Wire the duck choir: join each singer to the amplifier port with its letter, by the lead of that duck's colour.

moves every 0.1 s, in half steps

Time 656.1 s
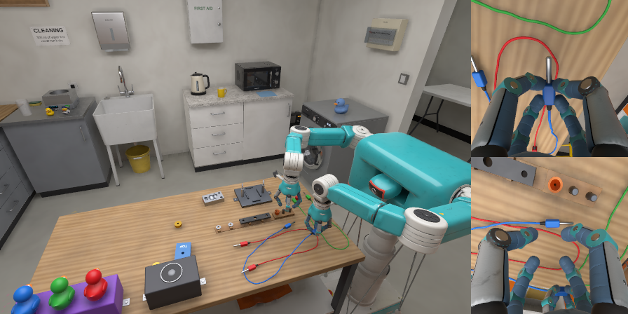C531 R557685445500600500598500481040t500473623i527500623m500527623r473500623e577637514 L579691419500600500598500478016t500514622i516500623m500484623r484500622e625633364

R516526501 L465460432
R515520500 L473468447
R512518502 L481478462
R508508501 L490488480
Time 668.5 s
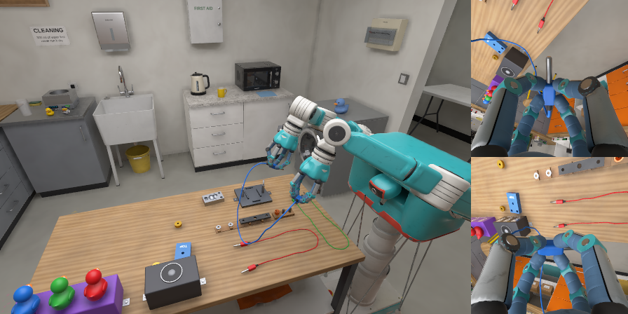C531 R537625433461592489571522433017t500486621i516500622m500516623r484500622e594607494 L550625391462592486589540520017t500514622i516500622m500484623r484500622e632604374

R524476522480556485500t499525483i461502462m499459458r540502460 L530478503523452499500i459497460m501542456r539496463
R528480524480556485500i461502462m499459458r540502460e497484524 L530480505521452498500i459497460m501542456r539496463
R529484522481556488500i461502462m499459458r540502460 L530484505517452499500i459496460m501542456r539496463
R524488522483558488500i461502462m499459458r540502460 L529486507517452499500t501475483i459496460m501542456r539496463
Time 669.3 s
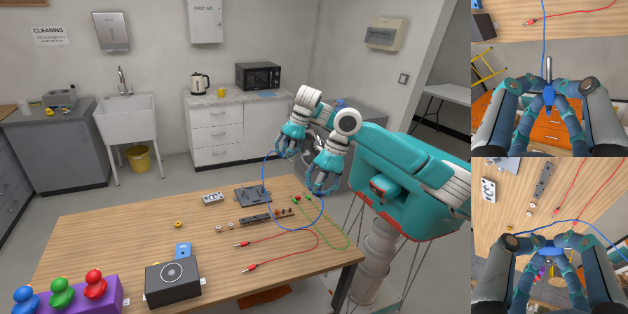C531 R547620443472596494495493400017t500485622i516500622m500516623r484500622e592603502 L562620393474596489551523583017t500514622i516500622m500484623r484500622e635600371

R528494524485560489500i461502461m499459457r540502460e497488530 L532494506515450499500t501475483i459496460m501542456r539496463
R528494524485560487500i461502461m499459457r540502460e502480534 L534494507516450497500t501475483i459496460m501542456r539496463
R528494524487558488500i461502461m499459457r540502460e506476533 L534494505516450497500t501475483i459496460m501542456r539496463
R530494524487558488500i461502461m499459457r540502460e503484537 L534494507516450497500t501475483i459496459m501542455r539496462
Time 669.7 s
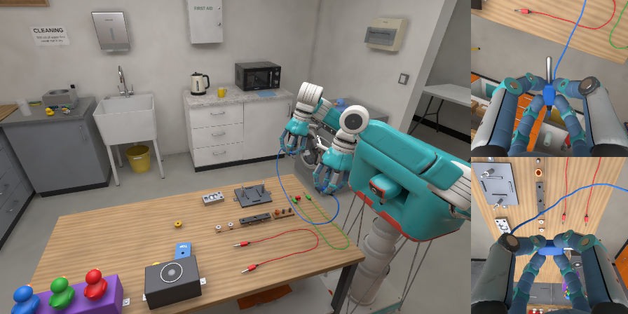C531 R553620448479598495452486413017t500485622i516500622m500516623r484500622e592600509 L569620394480598492517511598017t500514622i516500622m500484623r484500622e638599368

R530496524487560489500i461502461m499459457r540502460e501484536 L534494505514450496500t501475483i459496459m501542455r539496462e518484489
R528494524488560490500i461502461m499459457r540502460e506482533 L534494507512450495500t501475483i459496459m501542455r539496462e525474493
R528494526493560489500i461502461m499459457r540502460e507484525 L534492507508448496500t501475483i459496459m501542455r539496462
R530494524495560490500i461502461m499459457r540502460e510480522 L534494507508448496500t501475483i459496459m501542455r539496462
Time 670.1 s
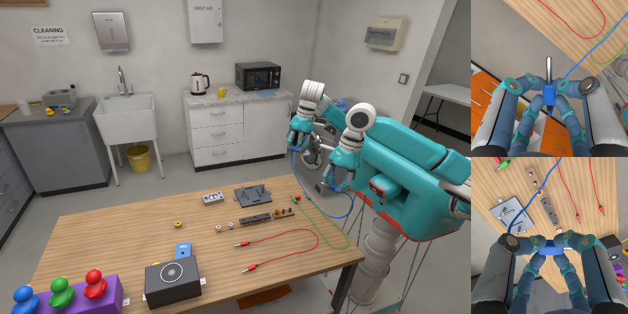C531 R559619453485599497418486444017t500485622i516500622m500516623r484500622e593596516 L576619396486599494479503598017t500514622i516500622m500484623r484500622e642595366

R528494524497562491500i461502461m499459457r540502460e515478524 L532494506508448494500t501475483i459496459m501542455r539496462
R528494524497562491500i461502461m499459457r540502460e512482523 L534494505506448494500t501475483i459496459m501542455r539496462e521478498
R528494524496562492500i461502461m499459457r540502460e507488523 L536494507506448494500t501475483i459496459m501542455r539496462e523476499
R530494524496560492500i461502461m499459457r540502460e507490523 L534492507506448494500t501475483i459496459m501542455r539496462
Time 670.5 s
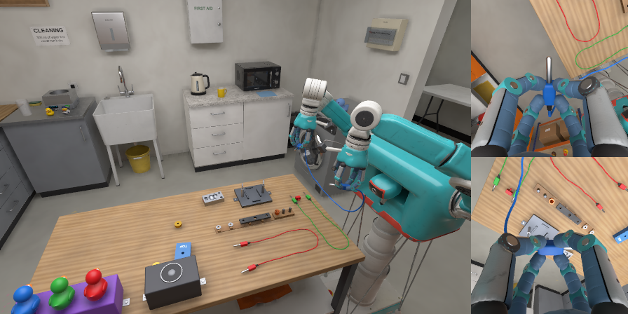C531 R565619458490600500401491487017t500485622i516500622m500516623r484500622e595592521 L583619397493600495444500583017t500514622i516500622m500484623r484500622e646591365

R528494524497560491500i461502461m499459457r540502460e507490525 L532494504506450494500t501475483i459496459m501542455r539496462
R526496523497562491500i461502461m499459457r540502460e506490527 L532494504506450494500t501475483i459496459m501542455r539496462
R528494524497560491500t499525483i461502461m499459457r540502460e507492530 L534496507506450496500t501475483i459496459m501542455r539496462
R528494524497558491500i461502461m499459457r540502460e510492528 L534494507506450496500t501475483i459496459m501542455r539496462
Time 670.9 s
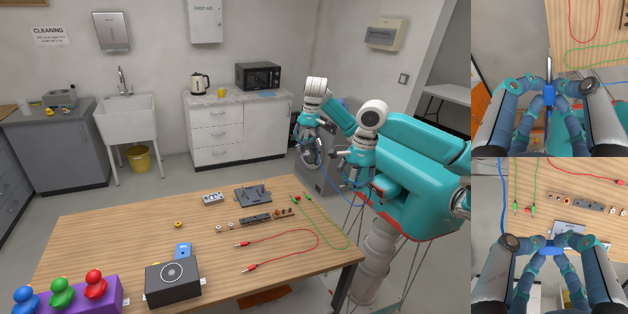C531 R571618463498600500405498531017t500485622i516500622m500516623r484500622e597590526 L590618398498600498417500556017t500514622i515500622m500484623r484500622e649589364

R521494519498546493500i461502461m499459457r540502460 L526494504506462496500t501475483i459496459m501542455r539496462
R512496510499522497500i461502461m499459457r540502460 L512496502503482497500t501475483i459496459m501542455r539496462
R504498501i461502461m499459457r540502460 Lt501475483i459496459m501542455r539496462
Ri461502461m499459457r540502460 Lt501475483i459496459m502542455r539496462
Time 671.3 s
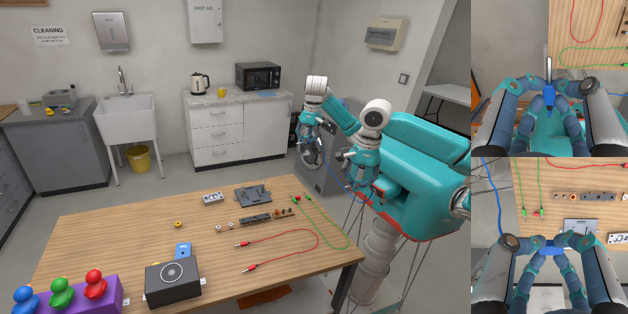C531 R572618465500600500411500545017t500485622i516500622m500516623r484500622e598589529 L592618398500600500411500545017t500514622i515500622m500484623r484500622e651588363

R502498501500500500500i461502461m499459457r540502460 Li459496459m502542455r539496462
Ri461502461m499459456r540502460 Li459496459m502542455r539496462
R502496501t499524483i461502461m499459456r540502460 Li459496459m502542455r539496462
Ri461502461m499459456r540502460 Li459496459m502542455r539496462
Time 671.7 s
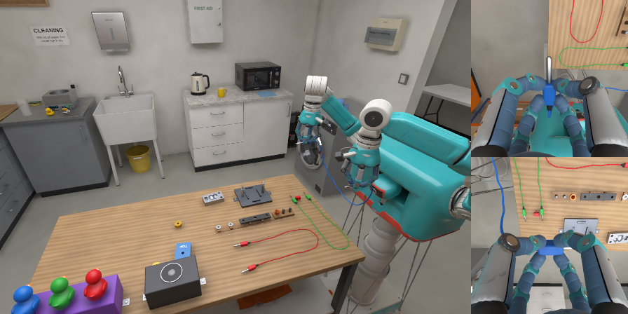C531 R572618465500600500411500545017t500485622i516500622m500516623r484500622e598589529 L592618398500600500411500545017t500514622i515500622m500484623r484500622e651588363

Ri461502461m499459456r540502460 Li459496459m502542455r539496462
Ri461502461m499459456r540502460 Li459496459m502542455r539496462
Ri461502461m499459456r540502460 Li459496459m502542455r539496462
Ri461502461m499459456r540502460 Li459496459m502542455r539496462
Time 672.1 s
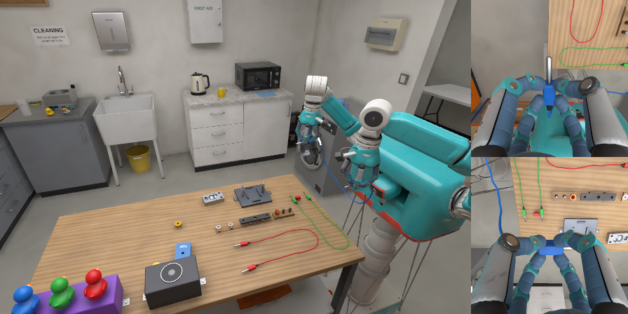C531 R572618465500600500411500545017t500485622i516500622m500516623r484500622e598589529 L592618398500600500411500545017t500514622i515500622m500484623r484500622e651588363

Ri461502461m499459456r540502460 Li459496459m502542455r539496462
Ri461502461m499459456r540502460 Lt501475484i459496459m502542455r539496462
Rt499524484i461502461m499459456r540502460 Lt501475484i459496459m502542455r539496462
Ri461502461m499459456r540502460 Li459496459m502542455r539496462
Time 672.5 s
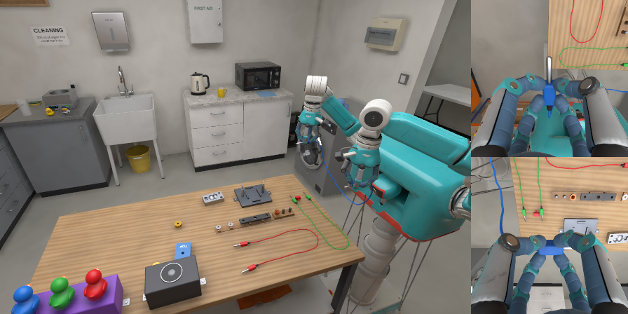C531 R572618465500600500411500545017t500485622i516500622m500516623r484500622e598589529 L592618398500600500411500545017t500515622i515500622m500484623r484500622e651588363

Ri461502461m499459456r540502460 Lt501475483i459496459m502542455r539496462
Ri461502461m499459456r540502460 Lt501475483i459496459m502542455r539496462
Ri461502461m499459456r540502460 Lt501475483i459496459m502542455r539496462
Rt499524484i461502461m499459456r540502460 Lt501475483i459496459m502542455r539496462
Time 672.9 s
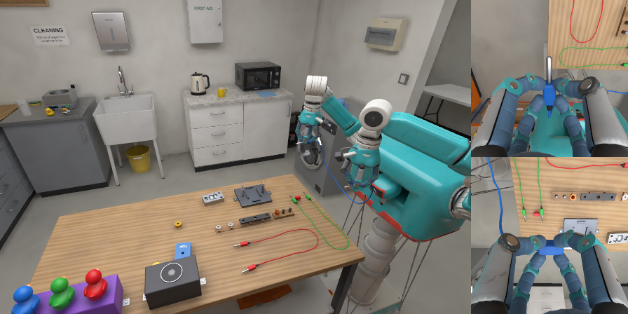C531 R572618465500600500411500545017t500485622i516500622m500516623r484500622e598589529 L592618398500600500411500545017t500515622i515500622m500484623r484500622e651588363

Rt499524484i461502461m499459456r540502460 Lt501475483i459496459m502542455r539496462
Rt499524484i461502461m499459456r540502460 Lt501475483i459496459m502542455r539496462
Rt499524484i461502461m499459456r540502460 Lt501475483i459496459m502542455r539496462
Rt499524484i461502461m499459456r540502460 Lt501475483i459496459m502542455r539496462
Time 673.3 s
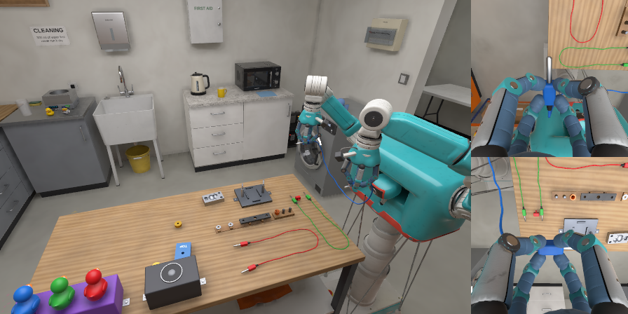C531 R572618465500600500411500545017t500485622i516500622m500516623r484500622e598589529 L592618398500600500411500545017t500515622i515500622m500484623r484500622e651588363

Rt499524484i461502461m499459456r540502460 Lt501475483i459496459m502542455r539496462
Rt499524484i461502461m498459456r540502460 Lt501475483i459496459m502542455r539496462
Rt499524484i461502461m498459456r540502460 Lt501475483i459496459m502542455r539496462
Rt499524484i461502461m498459456r540502460 Lt501475483i459496459m502542455r539496462
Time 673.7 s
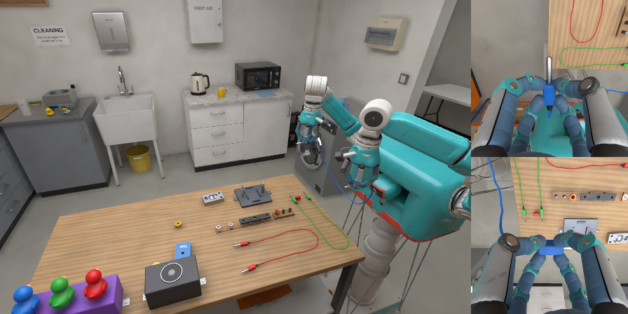C531 R572618465500600500411500545017t500485622i516500622m500516623r484500622e598589529 L592618398500600500411500545017t500515622i515500622m500484623r484500622e651588363

Rt499524484i461502461m498459456r540502460 Lt501475483i459496459m502542455r539496462
Rt499524484i461502461m498459456r540502460 Lt501475483i459496459m502542455r539496462
Rt499524484i461502461m498459456r540502460 Li459496459m502542455r539496462
Rt499524484i461502461m498459456r540502460 Li459496459m502542455r539496462
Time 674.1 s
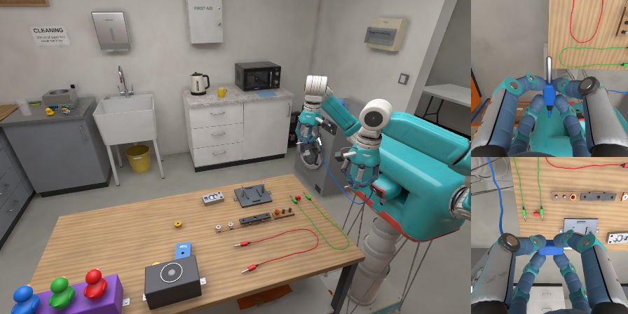C531 R572618465500600500411500545017t500485622i516500622m500516623r484500622e598589529 L592618398500600500411500545017t500515622i515500622m500484623r484500622e651588363

Rt499524484i461502461m498459456r540502460 Li459496459m502542455r539496462
Rt499524484i461502461m498459456r540502460 Li459496459m502542455r539496462
Rt499524484i461502461m498459456r540502460 Li459496459m502542455r539496462
Rt499524484i461502461m498459456r540502460 Li459496459m502542455r539496462
Rt499524484i461502461m498459456r540502460 Li459496459m502542455r539496462
Rt499524484i461502461m498459456r540502460 Li459496459m502542455r539496462
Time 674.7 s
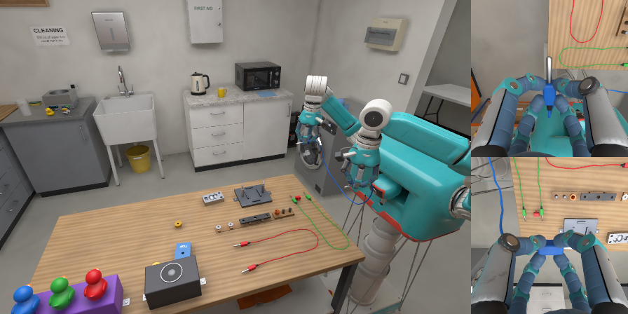C531 R572618465500600500411500545017t500485622i516500622m500516623r484500622e598589529 L592618398500600500411500545017t500515622i515500622m500484623r484500622e651588363

Rt499524484i461502461m498459455r540502460 Li459496459m502542455r539496462
Rt499524484i461502461m498459455r540502460 Lt501475484i459496460m502542455r539496462
Rt499524484i461502461m498459455r540502460 Lt501475484i459496460m502542455r539496462
Rt499524484i461502461m498459455r540502460 Lt501475484i459496460m502542455r539496462
Rt499524484i461502461m498459455r540502460 Lt501475483i459496459m502542455r539496462
Rt499524484i461502461m498459455r540502460 Lt501475483i459496459m502542455r539496462
Ri461502461m498459455r540502460 Lt501475483i459496459m502542455r539496462
Ri461502461m498459455r540502460 Lt501475483i459496459m502542455r539496462
Ri461502461m498459455r540502460 Lt501475483i459496460m502542455r539495462
Ri461502461m498459455r540502460 Lt501475483i459496460m502542455r539495462
Ri461502461m498459455r540502460 Lt501475483i459496460m502542455r539495462
Ri461502461m498459455r540502460 Li459496460m502542455r539495462
Rt499523485i461502461m498459455r540502460 Li459496460m502542455r539495462
Rt499523485i461502461m498459455r540502460 Li459496460m502542455r539495462
Rt499523485i461502461m498459455r540502460 Li459496460m502542455r539495462
Ri461502461m498459455r540502460 Lt501475484i459496460m502542455r539495462
Ri461502461m498459455r540502460 Lt501475484i459496460m502542455r539495462
Ri461502461m498459455r540502460 Lt501475483i459496460m502542455r539495462
Ri461502461m498459455r540502460 Lt501475483i459496460m502542455r539495462
Ri461502461m498459455r540502460 Lt501475483i459496460m502542455r539495462
Ri461502461m498459455r540502460 Lt501475483i459496460m502542455r539495462 B497500496
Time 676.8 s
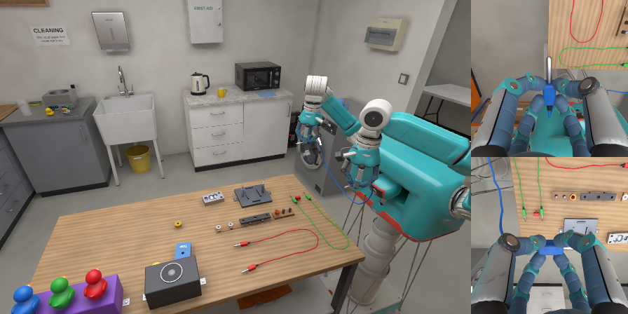C531 R572618465500600500411500545017t500485622i516500622m500516623r484500622e598589529 L592618398500600500411500545017t500515622i515500622m500484623r484500622e651588363

Rt499523485i461502461m498459455r540502460 Lt501475483i459496460m502542455r539495462 B491500487
Rt499523485i461502461m498459455r540502460 Li459496460m502542455r539495462 B483500474
R509494505t499523485i461502461m498459455r540502460 L509494505499500502500i459496460m502542455r539495462 B475500462
Rt499523485i461502461m498459455r540502460 Li459496460m502542455r539495462 B468499452
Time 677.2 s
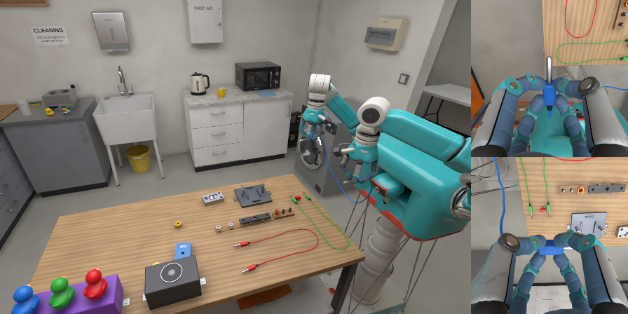C531 R580618474500600500414500551017t500485622i516500622m500516623r484500622e609589536 L595618405500600500414500551017t500515622i515500622m500484623r484500622e652588366

Rt499523485i461502461m498459455r540502460 Li459496460m502542455r539495462 B462498440
R502498502t499523485i461502461m498459455r540502460 L500498502i459496460m502542455r539495462 B456498428
Rt499523485i461502461m498459455r540502460 Li459495460m502542455r539495462 B453497417
Rt499523485i461502461m498459455r540502460 Li459495460m502542455r539495462 B450496408
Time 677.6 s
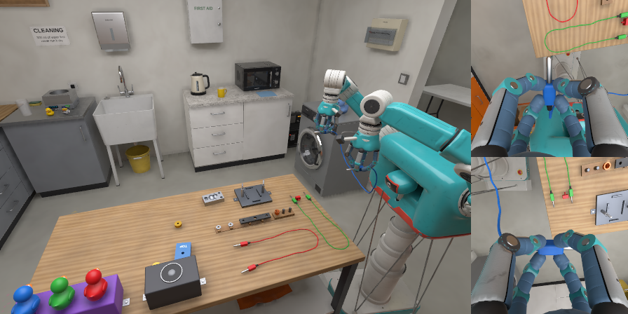C531 R600618492500600500423500563017t500485622i516500622m500516623r484500622e639589549 L605618422500600500423500563017t500515622i515500622m500484623r484500622e655588375

Rt499523485i461502461m498459455r540502460 Li459495460m502542455r539495462 B449496399
R500498500500502500500t499523485i461502461m498459455r540502460 L500498500i459495460m502542455r539495462 B450495396
Rt499523485i461502461m498459455r540502460 Li459495460m502542455r539495462 B452493399
R500498500t499523485i461502461m498459455r540502460 Li459495460m502542455r539495462 B456492404
